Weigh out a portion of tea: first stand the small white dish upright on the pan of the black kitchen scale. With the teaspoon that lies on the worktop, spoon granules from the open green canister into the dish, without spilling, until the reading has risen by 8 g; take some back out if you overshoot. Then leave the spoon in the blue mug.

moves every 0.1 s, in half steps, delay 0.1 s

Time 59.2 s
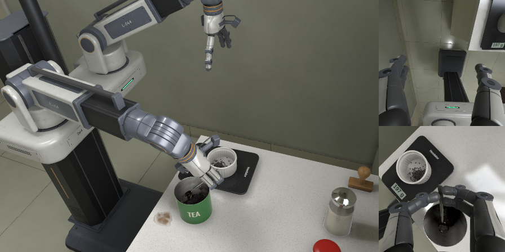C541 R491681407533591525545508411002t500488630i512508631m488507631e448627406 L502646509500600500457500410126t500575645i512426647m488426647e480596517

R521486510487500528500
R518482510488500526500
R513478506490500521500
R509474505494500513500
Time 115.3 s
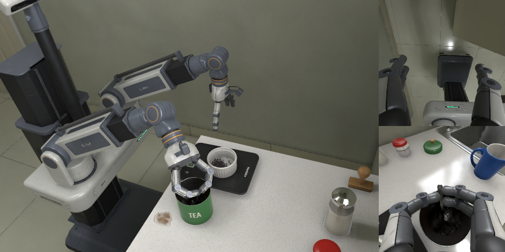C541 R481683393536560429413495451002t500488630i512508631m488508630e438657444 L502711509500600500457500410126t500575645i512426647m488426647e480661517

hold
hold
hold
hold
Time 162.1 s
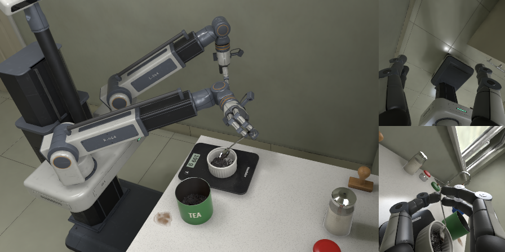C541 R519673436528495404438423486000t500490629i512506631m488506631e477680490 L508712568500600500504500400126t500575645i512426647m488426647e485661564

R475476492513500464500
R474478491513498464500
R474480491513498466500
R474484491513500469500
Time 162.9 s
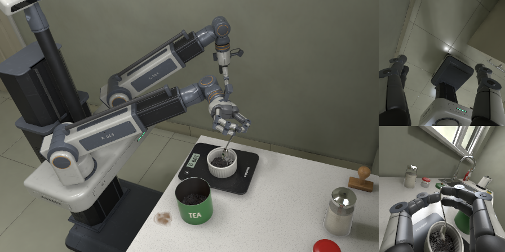C541 R510667433528499404411462475000t500490629i512506631m488506631e468673488 L508712568500600500504500400126t500575645i512426647m488426647e485661564

R498498499
hold
hold
hold
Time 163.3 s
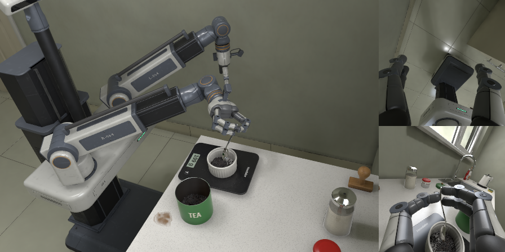C541 R509667433528499404410464475000t500490629i512506631m488506631e468673488 L508712568500600500504500400126t500575645i512426647m488426647e485661564

R495482496500502500500
R494464492501506498500
R490444484503512497500
R485430477502516494500
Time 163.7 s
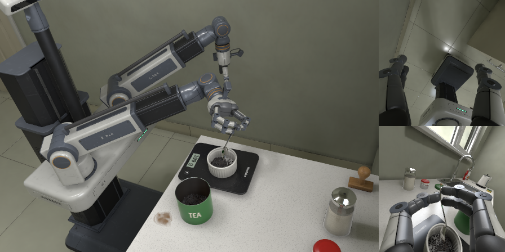C541 R509663432526499403410464476000t500490629i512506631m488506631e469670487 L508712568500600500504500400126t500575645i512426647m488426647e485661564

R479434463502518494500
R470446448502520494500
R459464428504522493500
R452480417502522491500
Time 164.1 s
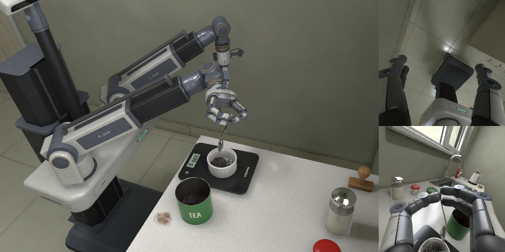C541 R505650424513500401406468488000t500490629i512506631m488506631e473658482 L508712568500600500504500400126t500575645i512426647m488426647e485661564

R448488410502524491500m500497497
R449492412501522493500
R451498419501520493500
R458508430501518493500
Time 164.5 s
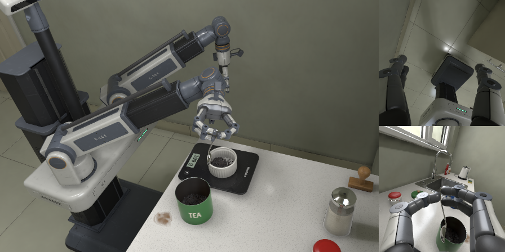C541 R494648406496502400404474503000t500490629i512506631m488506630e472655467 L508712568500600500504499400126t500575645i512426647m488426647e485661564

R469524450502514494500
R481540470502508494500
R489560485500504494500
R497574495500500494500
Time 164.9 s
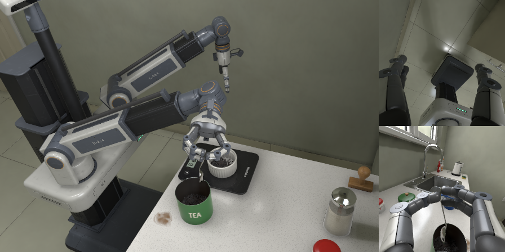C541 R487653394486503401403478513000t500490629i512506631m488506630e472659457 L508712568500600500504500400126t500575645i512426647m488426647e485661564

R500580500500500494500
R500576500
R500562500501500498500
R500544500
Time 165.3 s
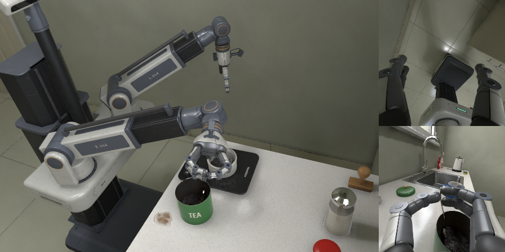C541 R487670393486503401403482513000t500490629i512506631m488506630e471673457 L508712568500600500504500400126t500575645i512426647m488426647e485661564

R498526499503500508500
R498514496507500516500
R498510493509502523500
R495508490509502526500
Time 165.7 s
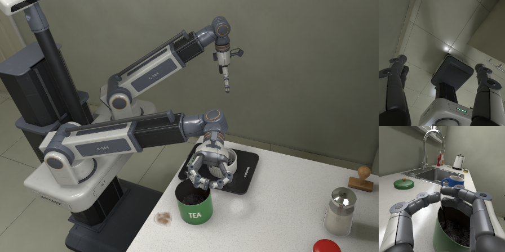C541 R487677393486504401404476513000t500490629i512506631m488506630e471678457 L508712568500600500504500400126t500575645i512426647m488426647e485661564

R484506491509502521500m500497499
R472504492508502512500
R467500493507502504500
R466496494507502498500
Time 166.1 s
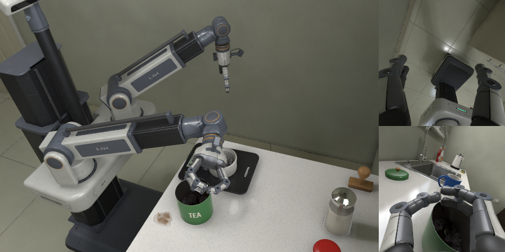C541 R484679391483508402409461512000t500490629i512506631m488506630e470678455 L508712568500600500504500400126t500575645i512426647m488426647e485661564

R466496497505502494500
R470496498502502494500
R476496498502502494500
R479496497502502494500
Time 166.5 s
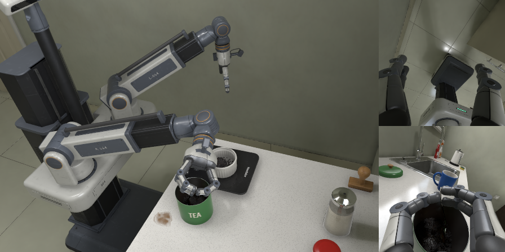C541 R477679390482512402408463512000t500490629i512506631m488506630e464676454 L508712568500600500504500400126t500575645i512426647m488426647e485661564

R486498498
R493498499
hold
hold
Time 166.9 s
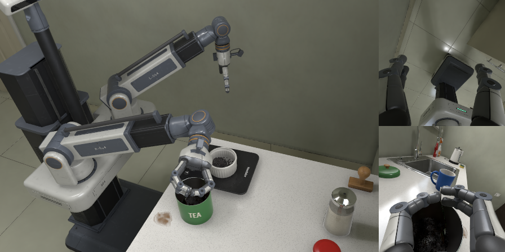C541 R475679390482514403407465512000t500490629i512506631m488506630e461676454 L508712568500600500504500400126t500575645i512426647m488426647e485661564

hold
hold
hold
hold
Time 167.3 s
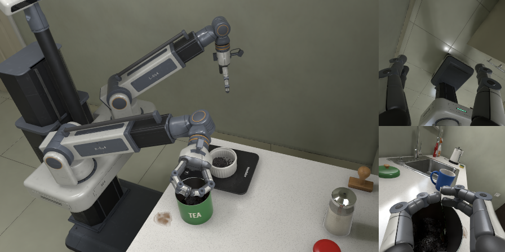C541 R475679390482514403407465512000t500490629i512506631m488506630e461676454 L508712568500600500504500400126t500575645i512426647m488426647e485661564

hold
hold
hold
hold
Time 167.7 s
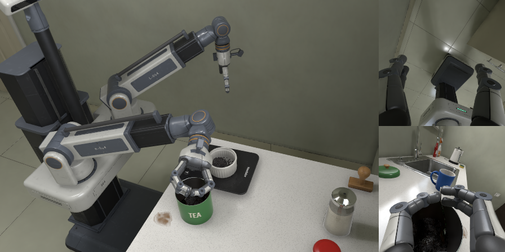C541 R475679390482514403407465512000t500490629i512506631m488506630e461676454 L508712568500600500504500400126t500575645i512426647m488426647e485661564

hold
hold
hold
hold
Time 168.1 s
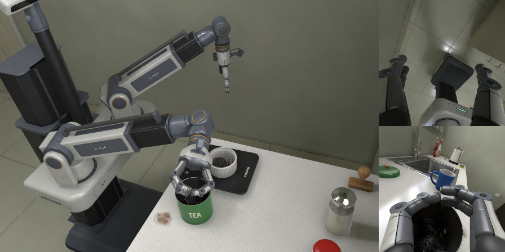C541 R475679390482514403407465512000t500490629i512506631m488506630e461676454 L508712568500600500504500400126t500575645i512426647m488426647e485661564

hold
hold
hold
hold
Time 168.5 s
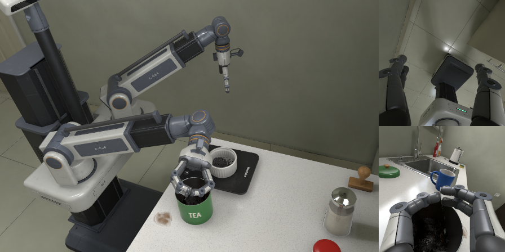C541 R475679390482514403407465512000t500490629i512506631m488506630e461676454 L508712568500600500504500400126t500575645i512426647m488426647e485661564

hold
hold
R501496498500498503500
R506494500499498507500
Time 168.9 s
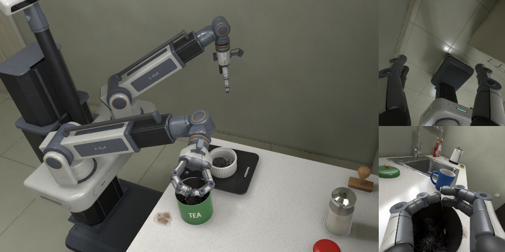C541 R475679390482514403407465512000t500490629i512506631m488506630e461676454 L508712568500600500504500400126t500575645i512426647m488426647e485661564

R513492498500500516500
R521494497502500525500
R527500497502500531500
R528504498503500534500
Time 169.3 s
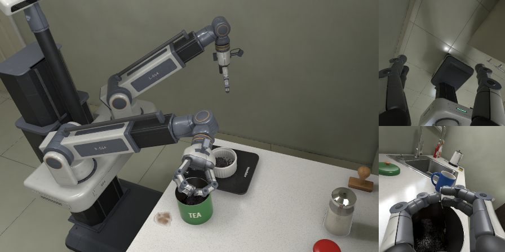C541 R478678390481512403412454511000t500490629i512506631m488506630e465676453 L508712568500600500504500400126t500575645i512426647m488426647e485661564

R528506498503500534500
R527508497503500534500
R524508497504500532500
R521506497504500532500
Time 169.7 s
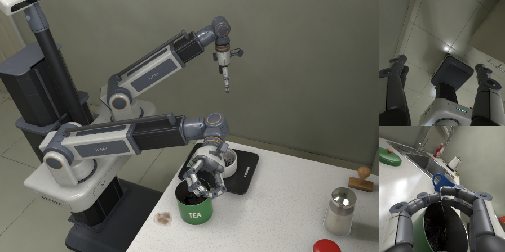C541 R484680389478509403426433510000t500490629i512506631m488506630e473678452 L508712568500600500504500400126t500575645i512426647m488426647e485661564

R520500498502498531500
R517496499504498529500
R514494499503500527500
R514492499502500528500
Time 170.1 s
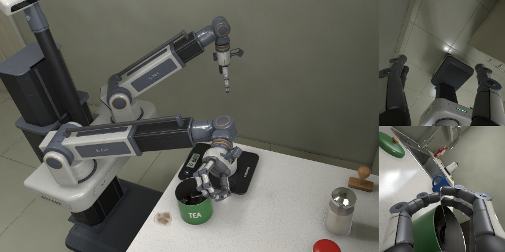C541 R489680389477506403444418508000t500490629i512506631m488506630e478680452 L508712568500600500504500400126t500575645i512426647m488426647e485661564

R517490499501500530500
R520488498501500530500
R518486500501500527500
R517482502499498526500
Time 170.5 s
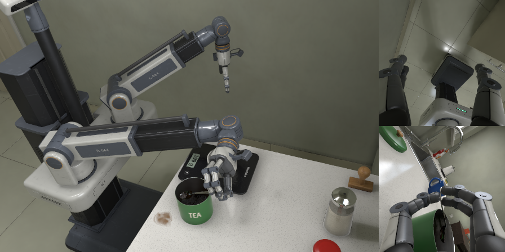C541 R493679388476502403463407507000t500490629i512506631m488506630e483680451 L508712568500600500504500400126t500575645i512426647m488426647e485661564

R513474506498496524500
R512468510496492520500
R511470518496488517500
R513476527495488515500
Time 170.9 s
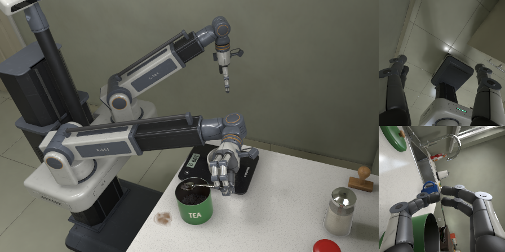C541 R496674389479497402480402507000t500490629i512506631m488506630e484679453 L508712568500600500504500400126t500575645i512426647m488426647e485661564

R523486544495486509500
R534494558497484503500
R541500572499482502500
R544502577500482500500
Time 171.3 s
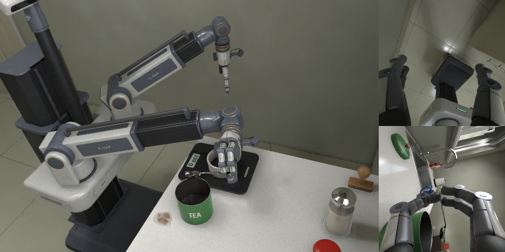C541 R502671398489493401486401508000t500490629i512506631m488506630e484679461 L508712568500600500504500400126t500575645i512426647m488426647e485661564

R545502580500482500500
R545502580500482500500
R543502582501482498500
R543504579501480498500
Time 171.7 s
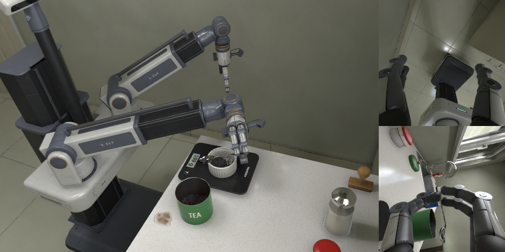C541 R512672416503493400486401507000t500490629i512506631m488506630e486680475 L508712568500600500504500400126t500575645i512426647m488426647e485661564

R540504574498482499500
R535504567500484497500
R524508552501488493500
R514514533502492489500
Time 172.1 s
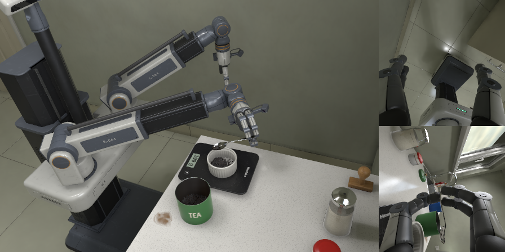C541 R522673432516493402483402505000t500490629i512506631m488506630e487681488 L508712568500600500504500400126t500575645i512426647m488426647e485661564

R504516514503496484500
R495514503504498477500
R487504500506498468500
R484492497508498462500
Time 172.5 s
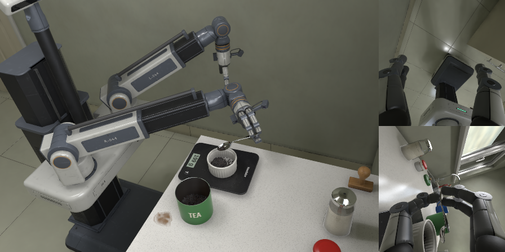C541 R524677436519492402471404502000t500490629i512506631m488506630e487684492 L508712568500600500504500400126t500575645i512426647m488426647e485661564

R480484496511500459500
R475480495511500457500
R474476494511498457500
R471474494509498455500
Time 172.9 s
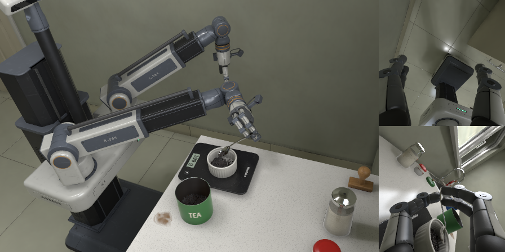C541 R520675436517494402444417495000t500490629i512506631m488506630e485681492 L508712568500600500504500400126t500575645i512426647m488426647e485661564

R468472494511500454500
R467472493511500454500i500496497m500498499
R465476491511498457500
R467482493510498461500
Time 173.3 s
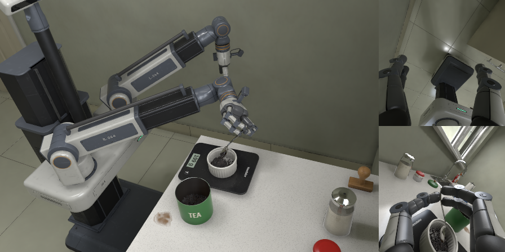C541 R514669435517496401420441489000t500490629i512506631m488506630e479676491 L508712568500600500504500400126t500575645i512426647m488426647e485661564

R474486494506500471500
R481492494506500481500
R490494497503500490500
hold
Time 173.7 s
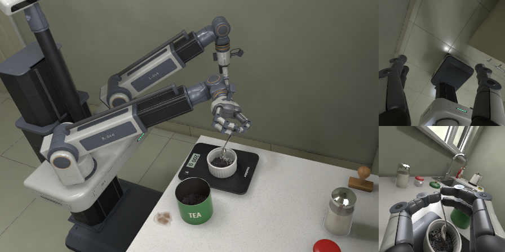C541 R508667433517498401409462485000t500490629i512506630m488507631e474673489 L508712568500600500504500400126t500575645i512426647m488426647e485661564

hold
hold
hold
R494480498501498498500
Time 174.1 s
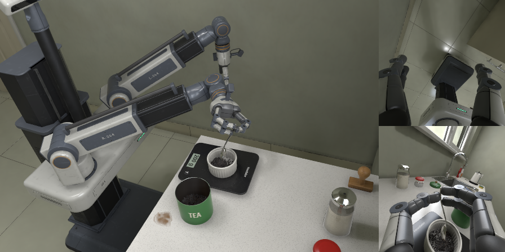C541 R508667433517498401408463485000t500490629i512506630m488507631e473673489 L508712568500600500504500400126t500575645i512426647m488426647e485661564

R491460495500496497500t500504498i500497499
R486438488501494496500
R484428481502494494500
R477434465502492494500
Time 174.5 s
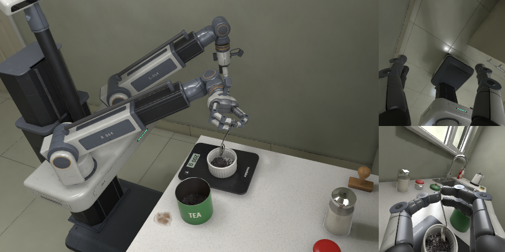C541 R507659432519498402408465483000t500490629i512506630m488507631e471667488 L508712568500600500504500400126t500575645i512426647m488426647e485661564

R469450447502490494500
R459468428504490493500
R452482412504490493500
R450490402504488493500
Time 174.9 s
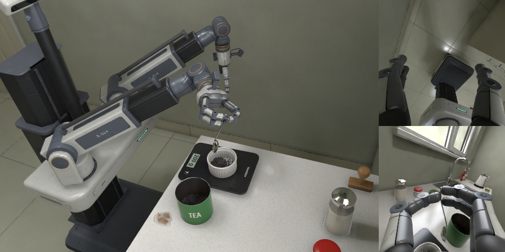C541 R501649421525500403408470476000t500490629i512506631m488507631e462658479 L508712568500600500504499400126t500575645i512426647m488426647e485661564

R450494405505488494500
R455500417505490494500
R465512433502492494500
R477532454502496494500
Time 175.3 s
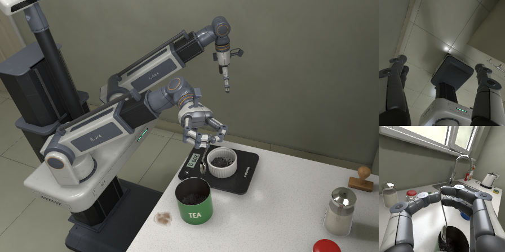C541 R491648401533502406409475467000t500490629i512506631m488507631e448657462 L508711568500600499504499400126t500575645i512426647m488426647e485661564

R485554474504498495500
R493572489504498495500
R498582499502500494500
R499580502
